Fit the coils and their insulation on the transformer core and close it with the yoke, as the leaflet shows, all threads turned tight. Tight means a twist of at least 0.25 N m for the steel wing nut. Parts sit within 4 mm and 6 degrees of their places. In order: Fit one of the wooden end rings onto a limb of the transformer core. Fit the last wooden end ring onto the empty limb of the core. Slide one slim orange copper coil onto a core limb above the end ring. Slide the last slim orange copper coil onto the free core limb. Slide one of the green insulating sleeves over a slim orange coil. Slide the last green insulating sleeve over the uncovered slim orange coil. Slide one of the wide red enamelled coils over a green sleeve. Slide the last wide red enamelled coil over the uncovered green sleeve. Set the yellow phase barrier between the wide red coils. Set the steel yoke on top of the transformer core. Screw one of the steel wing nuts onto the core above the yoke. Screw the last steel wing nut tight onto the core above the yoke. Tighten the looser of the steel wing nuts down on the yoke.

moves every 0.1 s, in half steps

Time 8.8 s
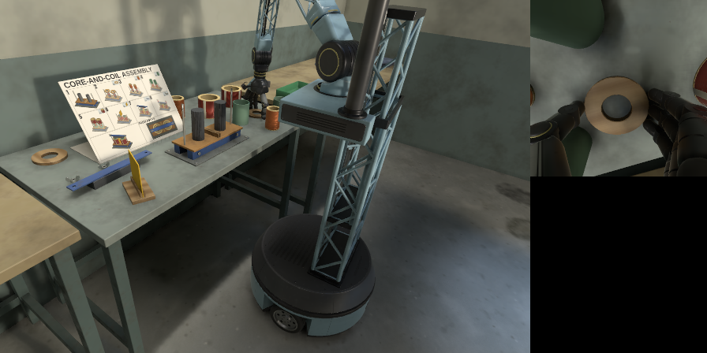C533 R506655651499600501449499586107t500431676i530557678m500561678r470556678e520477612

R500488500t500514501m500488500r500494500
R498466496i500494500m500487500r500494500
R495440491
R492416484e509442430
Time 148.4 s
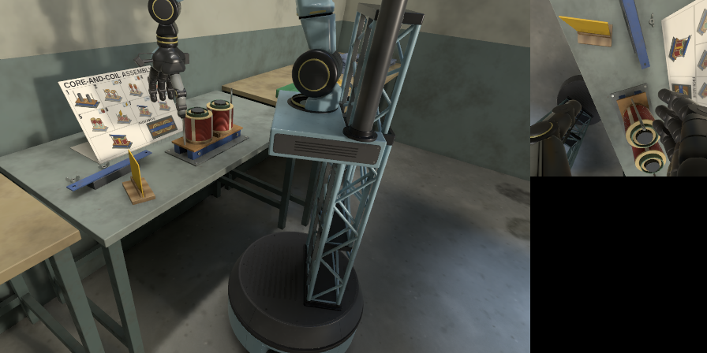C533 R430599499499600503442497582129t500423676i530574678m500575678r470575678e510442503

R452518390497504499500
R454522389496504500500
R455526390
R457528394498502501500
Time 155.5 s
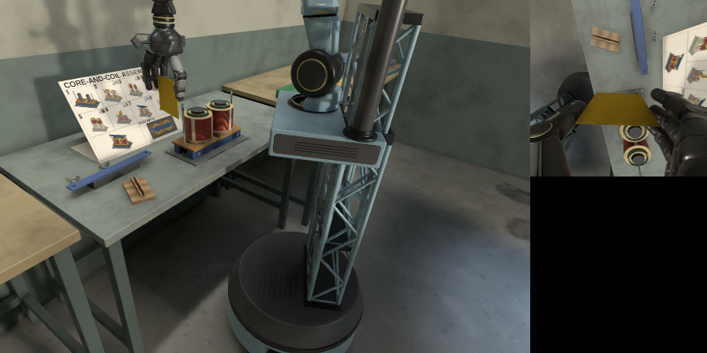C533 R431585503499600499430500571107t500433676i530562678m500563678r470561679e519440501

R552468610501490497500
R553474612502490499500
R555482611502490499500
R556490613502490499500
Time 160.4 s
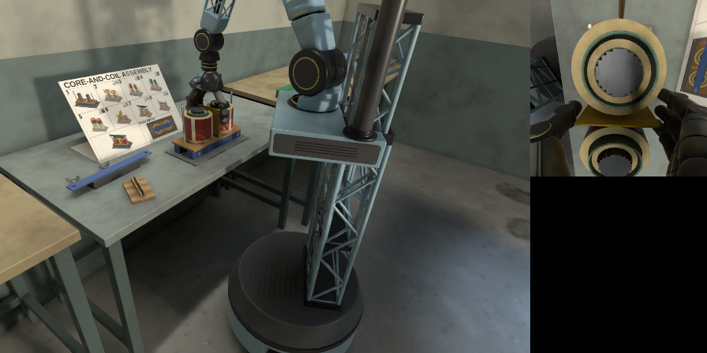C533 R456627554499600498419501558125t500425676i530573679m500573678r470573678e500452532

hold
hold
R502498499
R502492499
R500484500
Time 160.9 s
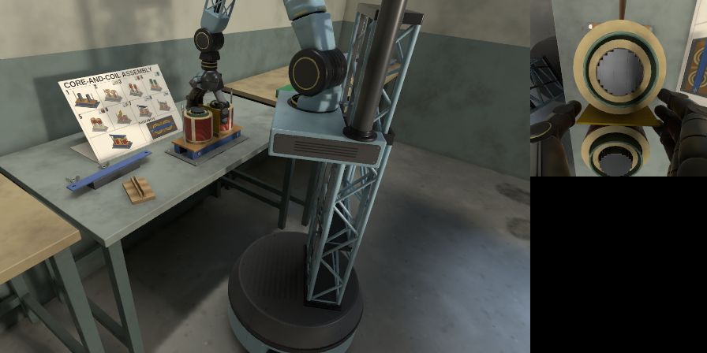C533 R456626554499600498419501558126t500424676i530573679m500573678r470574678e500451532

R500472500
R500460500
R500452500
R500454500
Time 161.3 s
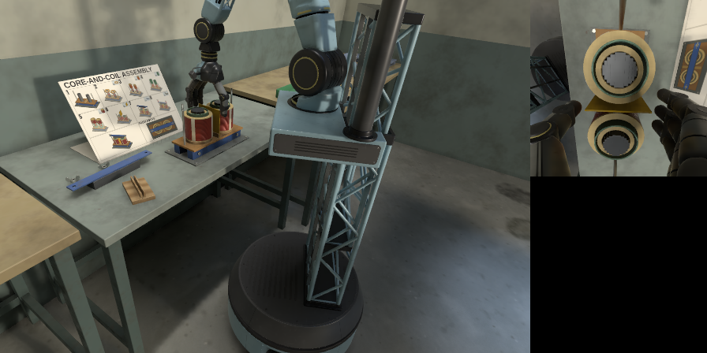C533 R456617554499600498419500558126t500424676i530573679m500573678r470574678e506448527

R500466500
R500480500
hold
R500496500
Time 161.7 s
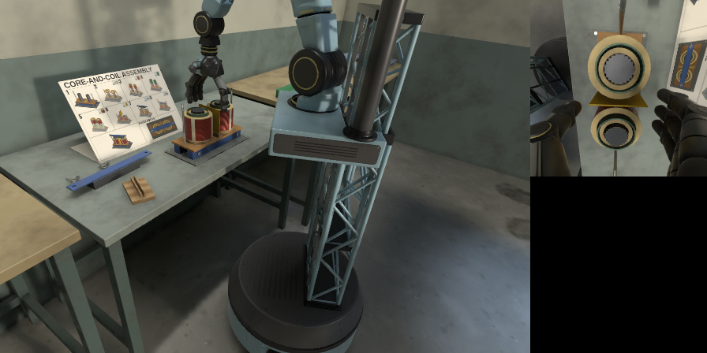C533 R456613554499600498419500558126t500424676i530573679m500573678r470574678e510445524

hold
hold
hold
R500490500t500503500i500500499m500498500r500497500
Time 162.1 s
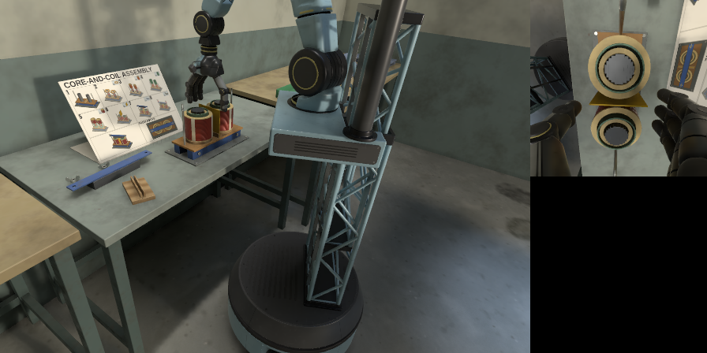C533 R456613554499600498419501558126t500424676i530573679m500573678r470574678e511445524

R496476497t500507500i500496499m500494500r500494500
R490456489t500510500i500493499m500491500r500491500
R481440481500498500500t500511500i500490500m500489500r500489500
R464432465i500489500m500489500r500489500
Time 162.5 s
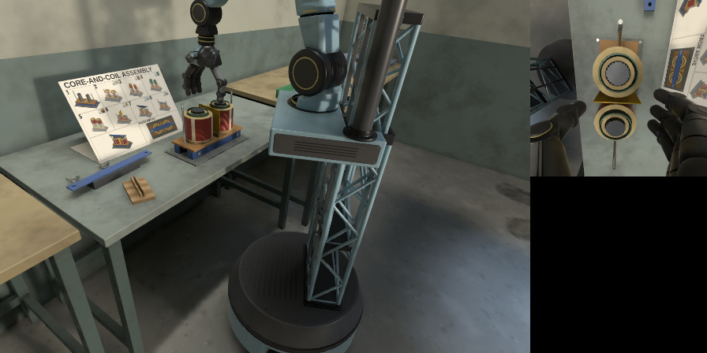C533 R454604552499600498418500558109t500433675i530566678m500565678r470565678e516443518

R449436448500498500500t500506500i500488500m500488500r500488500
R431454432t500505500i500488500m500488500r500488500
R422474423500498500500t500506500i500488500m500488500r500488500
R415494418t500508500i500489500m500488500r500488500
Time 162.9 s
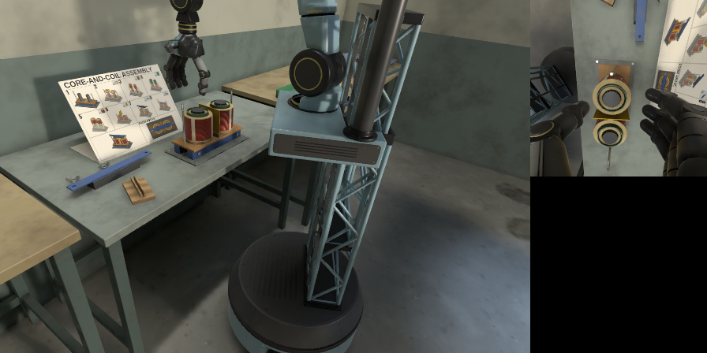C533 R440594538499600499418500557089t500439676i530552678m500551678r470551678e517441511

R412508417500498500500t500509500i500488500m500488500r500488500
R414520416t500510500i500489500m500490500r500490500
R414528416498498501500t500510500i500495500m500495500r500495500
R417534417498496501500t500511500i500495500m500497500r500497500e424530505
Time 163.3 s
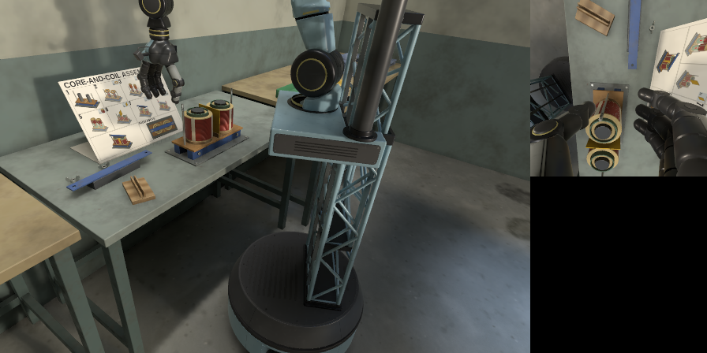C533 R419598518500600499417501555066t500450676i530540678m500539678r470539678e503445511

R419540420t500511500m500498500e420534503
R420546422501498502500t500504500i500497500m500497500r500497500e416538494
R421550421i500499500m500499500r500499500
R423558425499498503500t500502500
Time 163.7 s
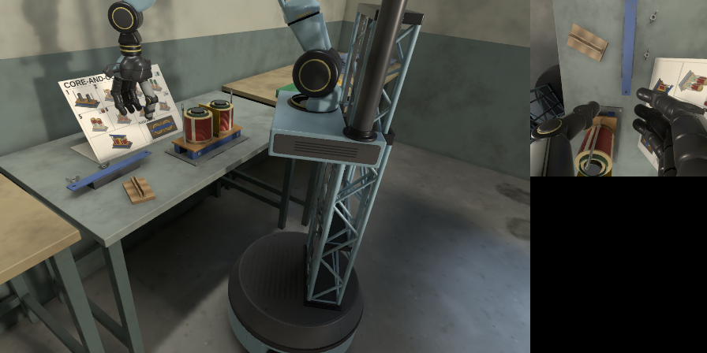C533 R402608501501600500416501554058t500456676i530538678m500537678r470537678e484454510

R428564429499498503500t500503500i500499500m500499500r500499500
R433574435499498503500t500510498i500495499m500495499r500495499
R440582441501498502500t500502500i500500501m500501500r500500501
R452588455501498502500t500504500i500499500m500499500r500499500
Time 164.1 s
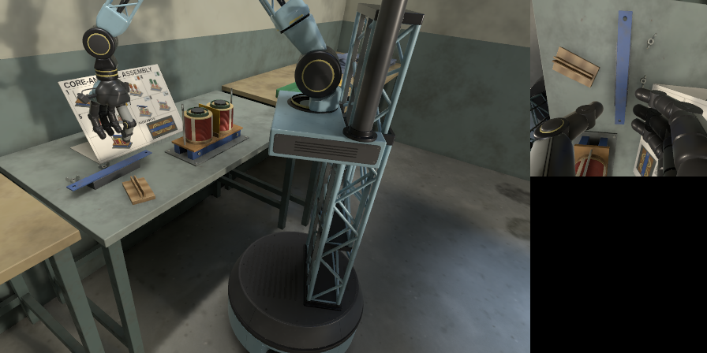C533 R388625488501600500415500553051t500462675i530536678m500536678r470536678e465466504

R465590466499498503500t500498501i500502501m500503501r500503501
R479580481
R489564492
R497540499i500501500
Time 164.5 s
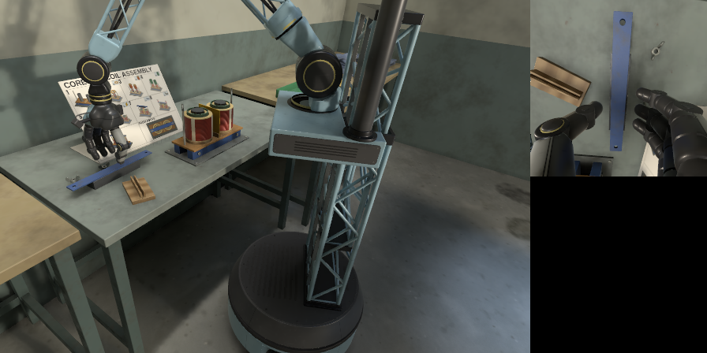C533 R384641484500600500415500552054t500461676i530537678m500537678r470537678e453477501

R501522502
R501510502
hold
R500502500
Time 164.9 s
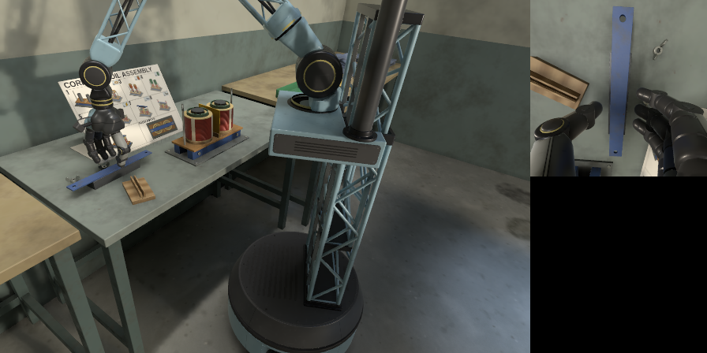C533 R384643484500600500415500552054t500460676i530537678m500538678r470538678e451479500

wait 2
R500502500
R501508497
R501516497
R499524498
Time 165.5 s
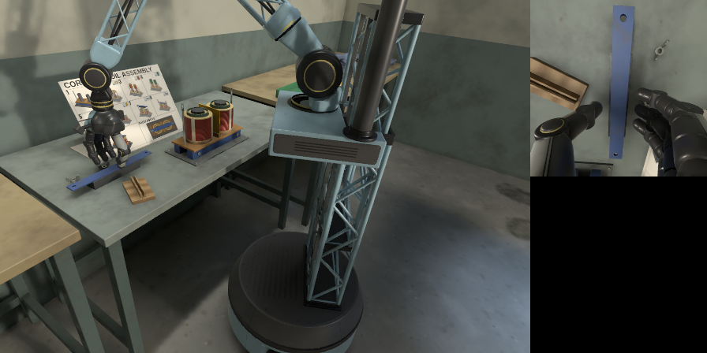C533 R384645484500600500415500552054t500460676i530537678m500538678r470538678e450480500

R499532498
R499536498
R499532498502500499500
R500524500
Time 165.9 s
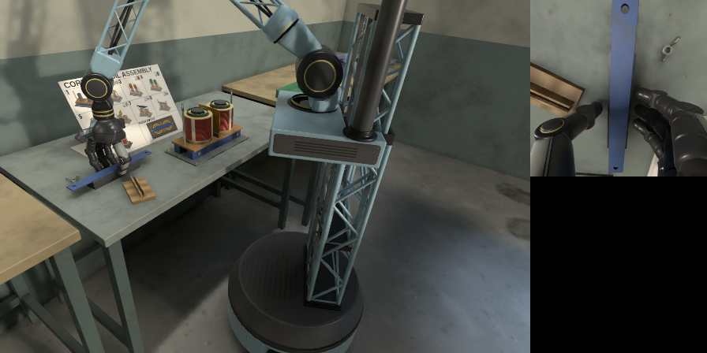C533 R384652483500600500415500552054t500460676i530538678m500538678r470538678e447485498

R500516500500500500500
R500510500
hold
hold
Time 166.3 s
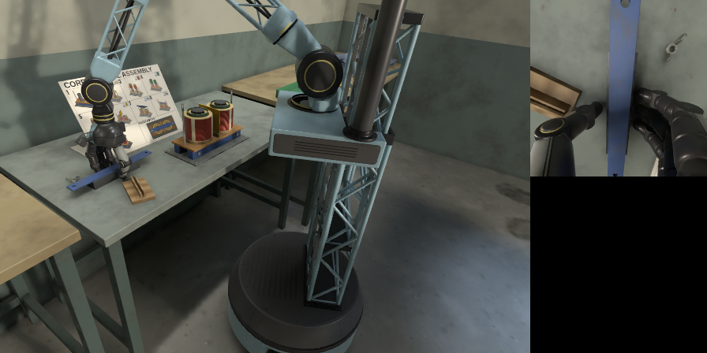C533 R384654483500600500415500552054t500460676i530538678m500538678r470538678e445487498

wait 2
Rt500502500i500498500m500498500r500498500
Rt500505500i500495500m500495500r500494500
hold
Rt500505500i500495500m500494500r500494500
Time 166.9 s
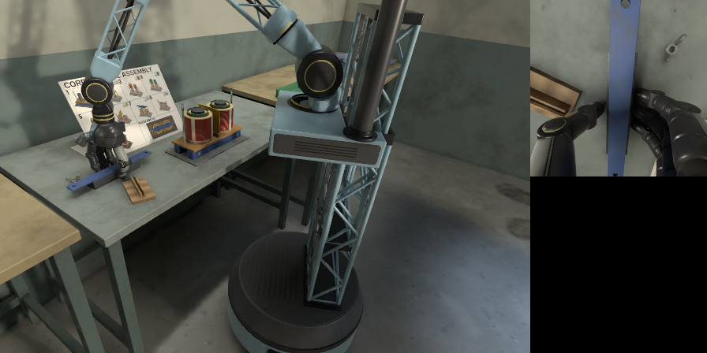C533 R384654483500600500415500552046t500464676i530533678m500533678r470533678e445487498

Rt500505500i500495500m500494500r500494500
Rt500505500i500495500m500494500r500494500
Rt500505500i500495500m500494500r500498500
Rt500505500i500494500m500500499r500500499
Rt500504499i500498499m500497499r500496499
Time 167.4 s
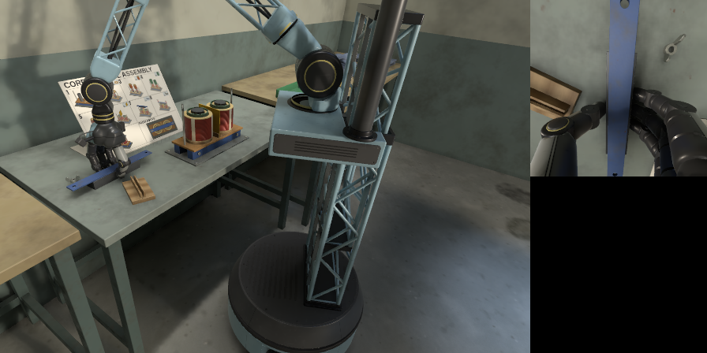C533 R384654483500600500415500552037t500468676i530529679m500529679r470529679e445487498

Rt500512497i500494498m500493498r500491498
Rt500519493i500489496m500487496r500487496
Rt500521492i500488496m500487496r500486496
Rt500521492i500487496m500486496r500486496
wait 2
R501496502
hold
R500494500
R500492500e504496512
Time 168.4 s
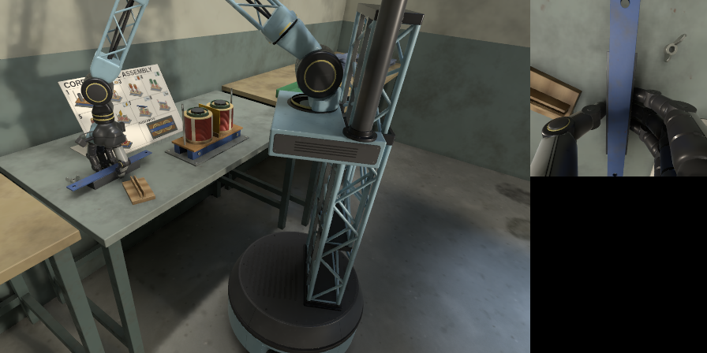C533 R384654483500600500415500552034t500471675i530528678m500528678r470528678e445487498

R502492499500498500500e504496512
R501490497500494500500e504496507
R501490493500488500500e503496505
R499490489500482500500e503496505
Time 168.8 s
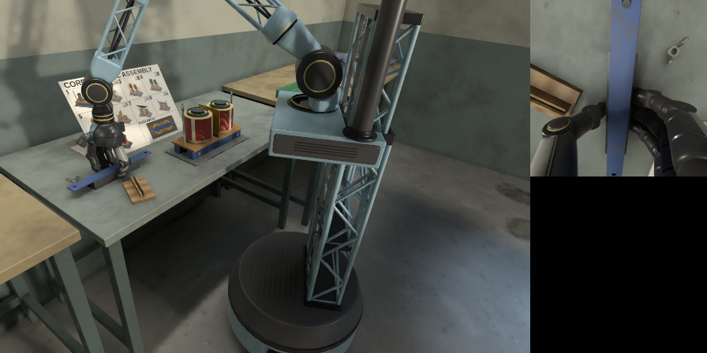C533 R384654483500600501413500549034t500470675i530528678m500528678r470528678e445487500

R500490487500476500500e503496505
R500490487500474500500e503498505
R500490487500472500500e501498506
R500490487498472501500e502498508
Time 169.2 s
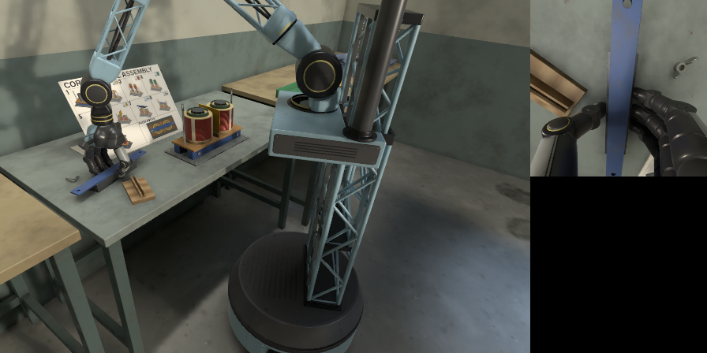C533 R384654480500600501405500533034t500470675i530528678m500528678r470527678e445487500

R500492487498474501500
R500490487500474500500
R500490487500474500500
R500492487500476500500
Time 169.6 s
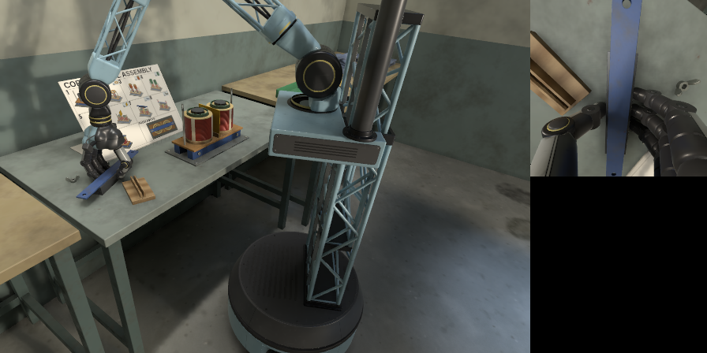C533 R384654477500600500401500514034t500470676i530528678m500528678r470527678e445488501

R503492492500482500500
R502492495500488500500
hold
hold
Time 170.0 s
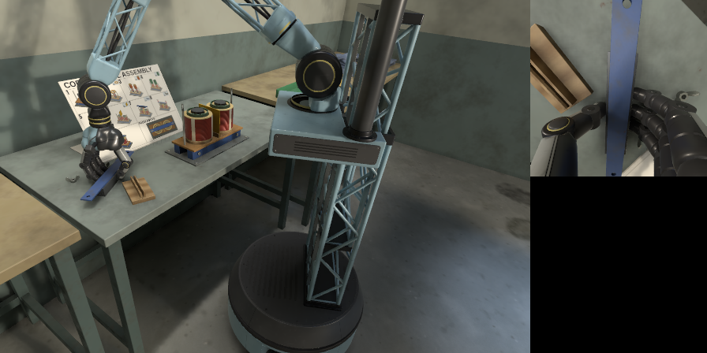C533 R384654476500600501400500506034t500470676i530528678m500528678r470527678e444488501

R502492499499498498500
hold
hold
hold
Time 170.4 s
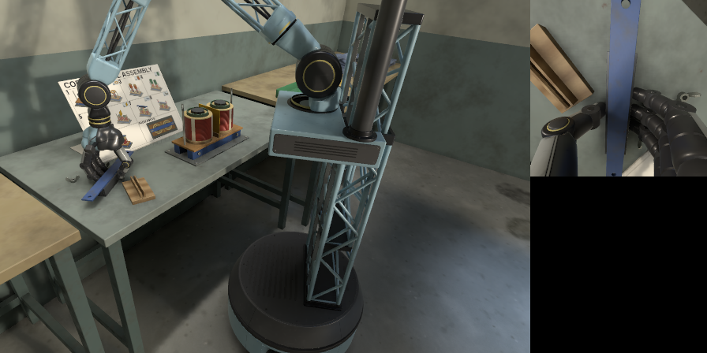C533 R384654476500600500400500505034t500470676i530528678m500527678r470527678e444488502

R496490500501500493500
R493488499499500485500
R491488500498500479500
R492488502499500476500
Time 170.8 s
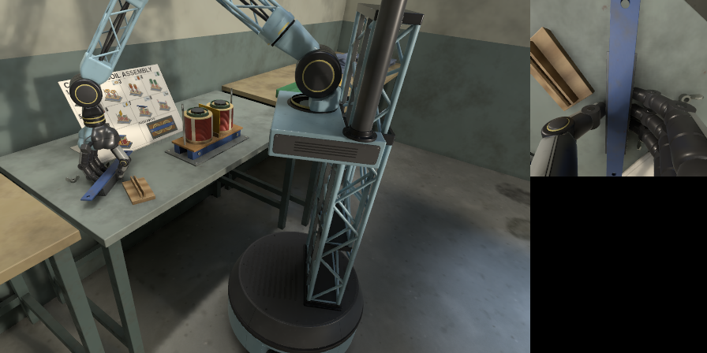C533 R383654476509600500401509505034t500470676i530527678m500527678r470527678e442492505

R490488503500500473500
R487488502499500471500
R487490502498500470500
R489490501498500470500
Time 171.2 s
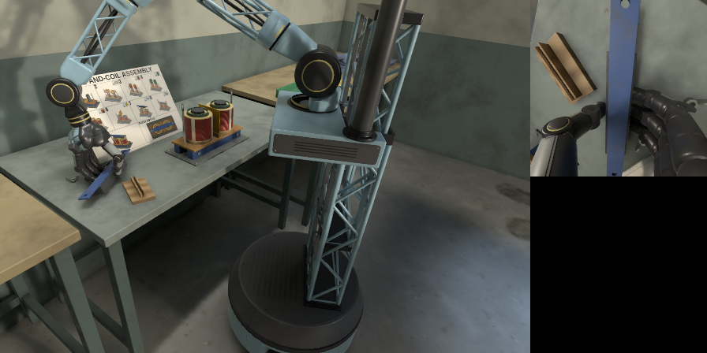C533 R382653476529596499405529505034t500470676i530528678m500527678r470527678e436502508

R489488501499500471500
R488486499499500471500
R488482499499500471500
R488478499499500471500
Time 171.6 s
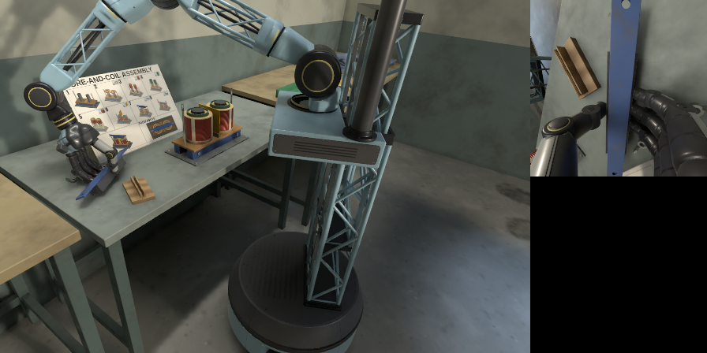C533 R380652476549587498413549504034t500471676i530528678m500528678r470528679e430515507

R489474501499500471500
R487462502498500474500
R487464502499500480500
R491470500501500484500
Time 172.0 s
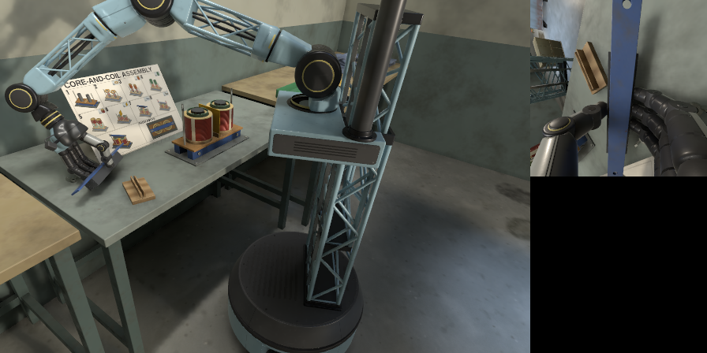C533 R378647476563577497423564504034t500472675i530530678m500529679r470529679e426526505

R497482499501500488500
R497486499500500491500
hold
hold
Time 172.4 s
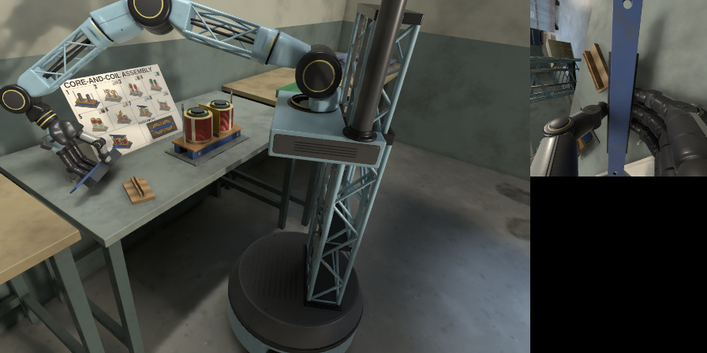C533 R377645476568573497427568504034t500472675i530530678m500530679r470530679e424531503

hold
hold
R499484503
R499478503
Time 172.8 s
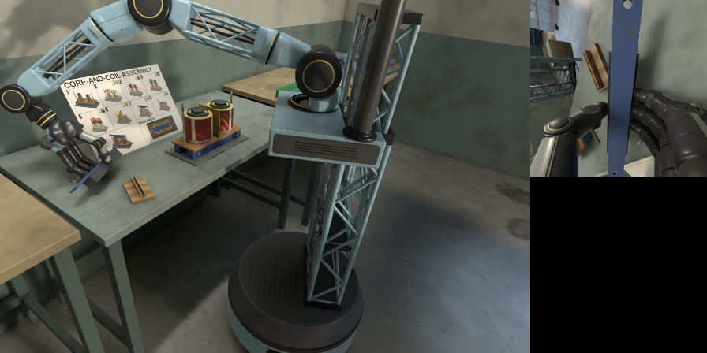C533 R378645476568573497427568504034t500472675i530530678m500530679r470530679e424531504

R503466505e506482515
R506456508500502500500e511470521
R512444514500506500500e514456520
R515434517500508500500
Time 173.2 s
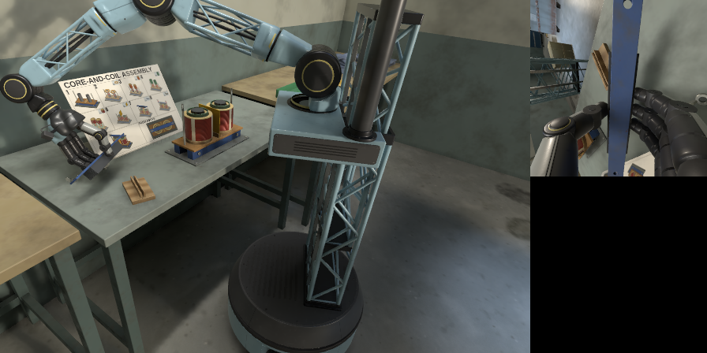C533 R380637478568573495427568506034t500472675i530530678m500530679r470530679e426525507

R523432524500508500500
R529430530500508500500
R533430535500510500500
R536432540499510498500
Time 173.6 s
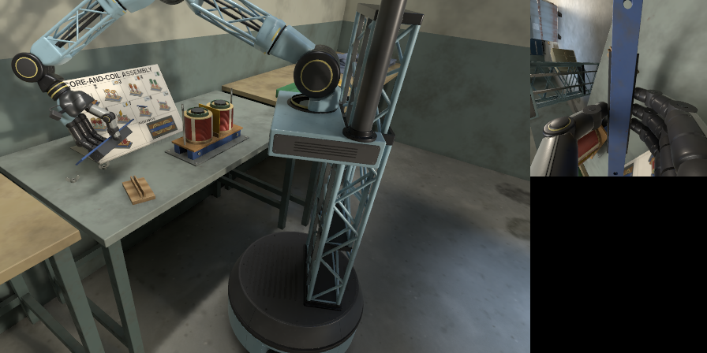C533 R386625485567574491427568510034t500472675i530530678m500530679r470530679e433511513

R542438543499510498500
R544442547499510498500
R545444549500510500500
R545448549502508499500
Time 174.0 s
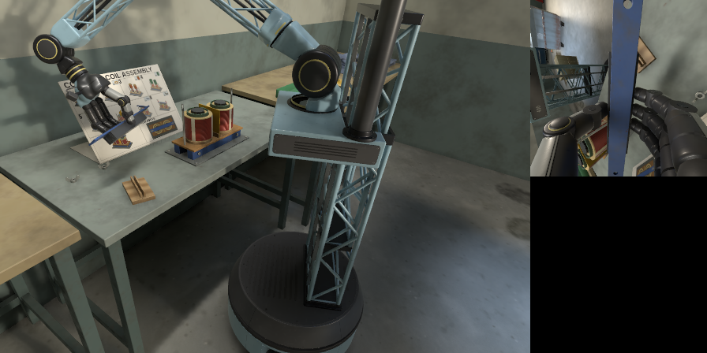C533 R396614494566574485428568515034t500472675i530530678m500530679r470530679e442497521

R548452550501508497500
R548454550499510498500
R550454553499510498500e548454536
R551456552499510498500e547456534
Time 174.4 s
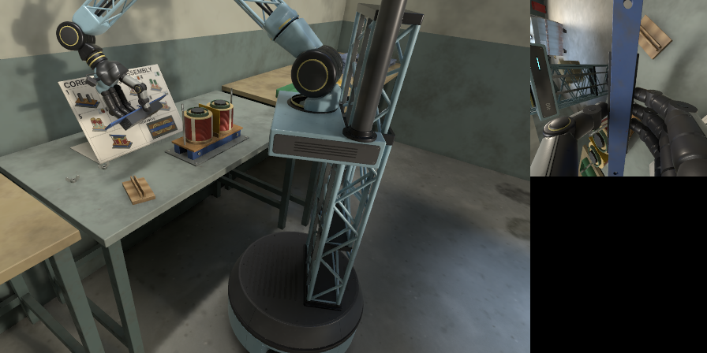C533 R407607505566573481430568520034t500472675i530530678m500530679r470530679e452486528

R551460552500510500500e549456529
R550460553502508499500
R552462554502508499500
R553464556499510498500
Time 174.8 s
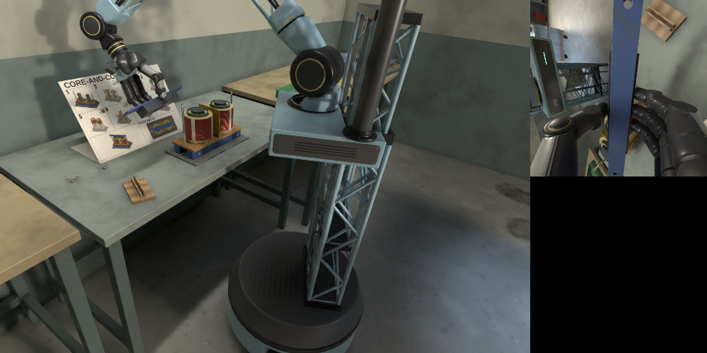C533 R418601516564573477431568525034t500472675i530530678m500530679r470530679e463477533

R553466556499510498500
R552468557499508498500
R552470554500508500500
R553472556502510499500
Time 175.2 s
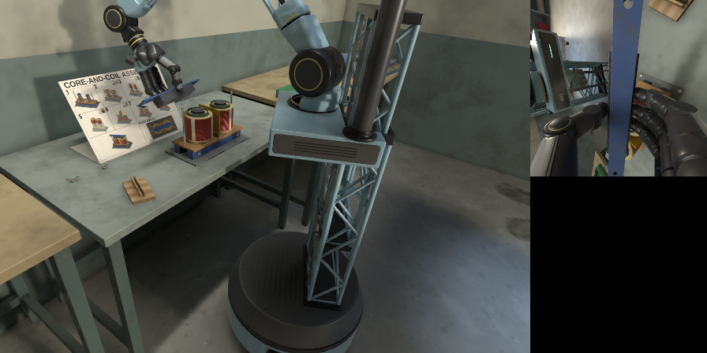C533 R430596527562573472433568530034t500472675i530530678m500530679r470530679e473469537

R556474557501510497500
R554478558499508498500
R554482558500508500500
R556486557502510499500e539484523
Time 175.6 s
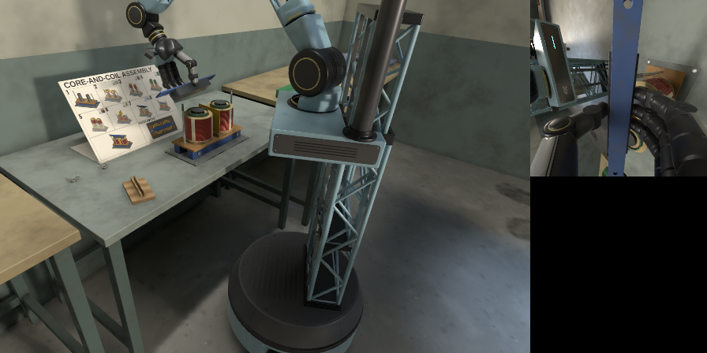C533 R440594538560573468435568534034t500472675i530530678m500530679r470530679e482464540

R553492556501510497500e533490526
R550500553499508498500e527496522
R543510545500508500500e518500518
R537514537500508500500
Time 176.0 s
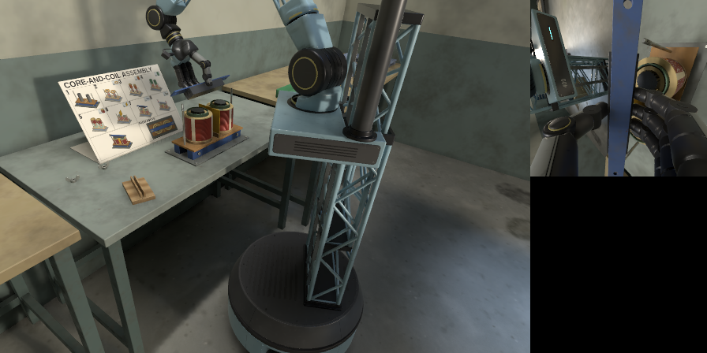C533 R452596549558573463439569539034t500472675i530530678m500530679r470530679e489463545

R527514531
R519514524500504500500
R511508512
R505502506
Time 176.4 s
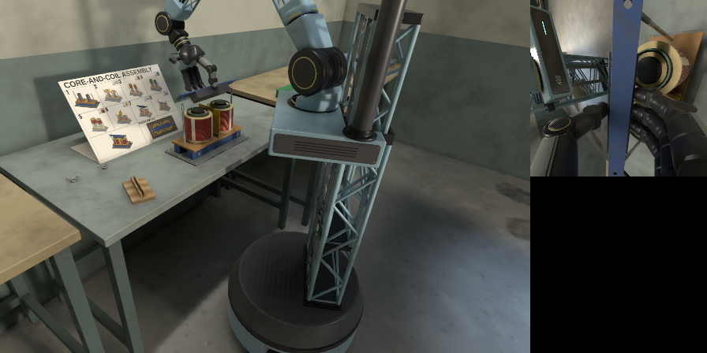C533 R456601553557573461440569540034t500472675i530530678m500530679r470530679e489464548

R501498502502500499500
hold
hold
hold
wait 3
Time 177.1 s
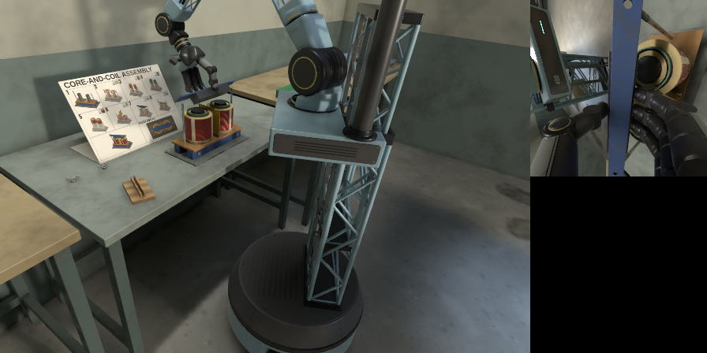C533 R456601553557573462440569541034t500472675i530530678m500530679r470530679e489464548

R498488501
hold
hold
hold
R500492500
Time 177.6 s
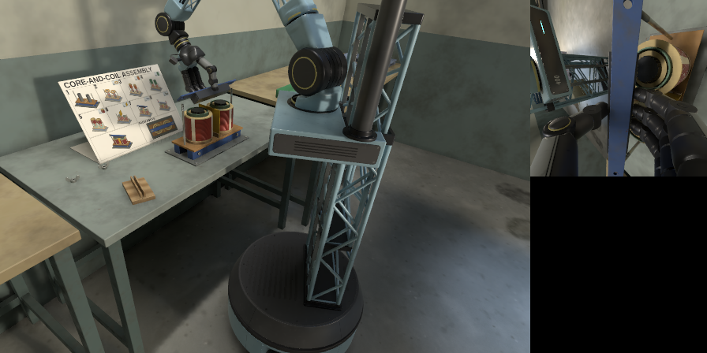C533 R456601553557573462440569541034t500472675i530530678m500530679r470530679e489464548

R500496500
R500498500502500504500
R498502501504502507500
R500502500508502512500
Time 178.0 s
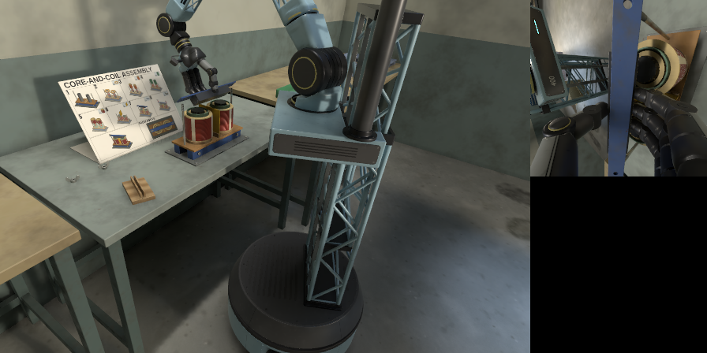C533 R456603553554575463438566543034t500472675i530530678m500530679r470530679e490464548

R500504500512500514500
R500502500513500516500
R500500500511500517500
R499498503512500519500
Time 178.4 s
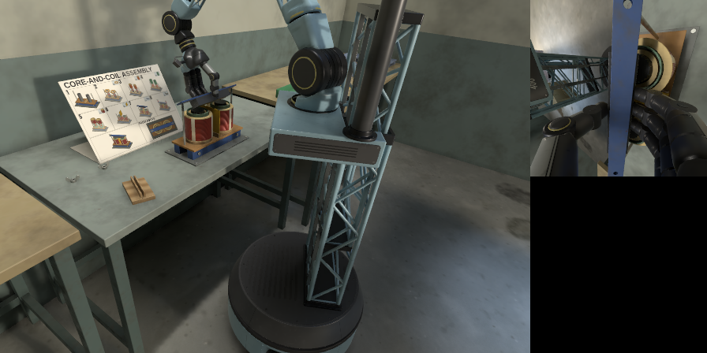C533 R456606553545584470431554548034t500472675i530530678m500530679r470530679e494459544

R500496500512500519500
R500494500514500518500
R500494500514500518500
R500492500512500519500
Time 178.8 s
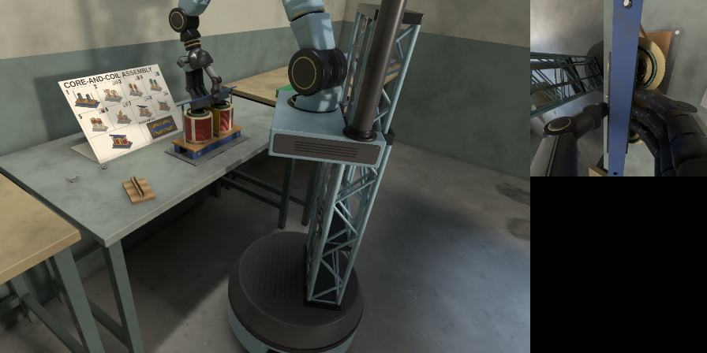C533 R456608553533592478425540552034t500472675i530530678m500530679r470530679e500454538

R500492500512500519500
R500492500514500518500
R500492500514500518500
R498492501512500519500
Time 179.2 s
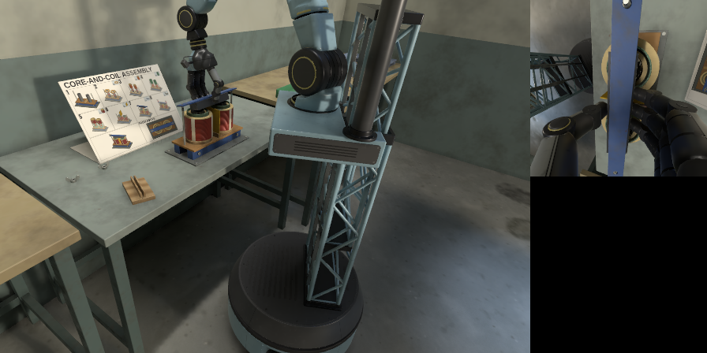C533 R456609553521597487420524555034t500472675i530530678m500529679r470529679e506450532

R501494502512500519500
R500494500513500516500
R500496500513500516500
R500496500511500517500
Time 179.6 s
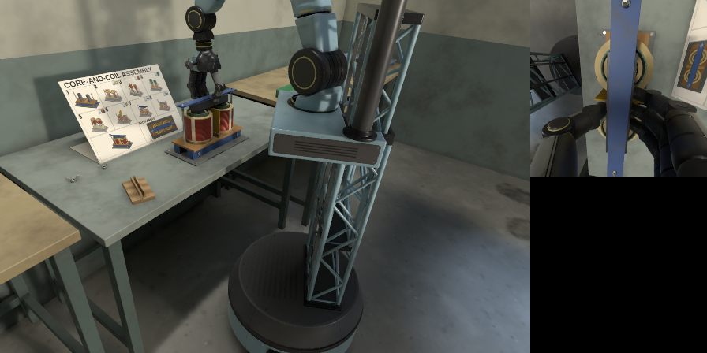C533 R456609554510599495418511556034t500471675i530529678m500528678r470528679e511446527

R503496501510500515500
R500496500507500510500t500522492i500488497m500488496r500487496
R500496500505500506500
hold
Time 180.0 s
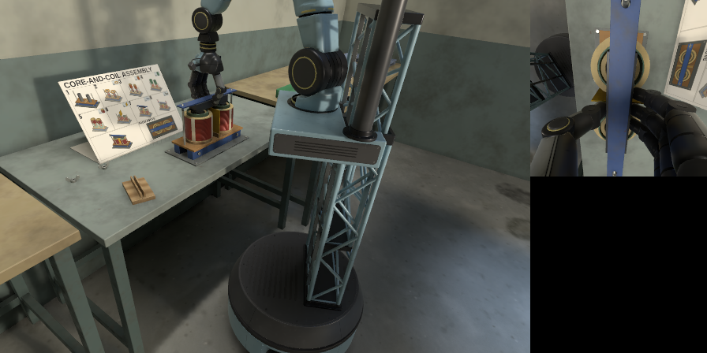C533 R456610554501600501418500557034t500470675i530528678m500528678r470528678e514444524

hold
hold
R500504500t500511497i500494499m500494499r500494499
Rt500501500i500500501m500500501r500500501
